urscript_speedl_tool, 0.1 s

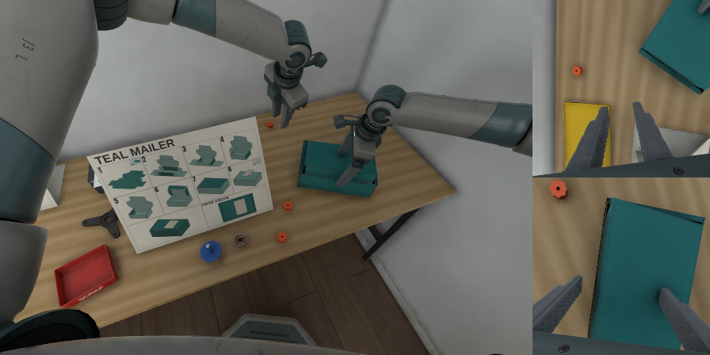R 239 588 483, -11 98 14, 18 -12 98, 112. L 43 478 580, -3 96 29, 53 26 -81, 35. Base. Head 5 53. Camera 1487, 0 80 60, 100 0 0

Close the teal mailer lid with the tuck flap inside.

speedl(in_tool([0.000, -0.015, 0.042, 0.18, 0.01, 0.02]), a=5) # right
rq_move(15) # right
speedl(in_tool([0.006, -0.007, -0.003, -0.01, -0.07, -0.01]), a=5) # left
rq_move(185) # left
set_base([0.000, 0.000, 0.00])
set_head([0.00, 0.00])
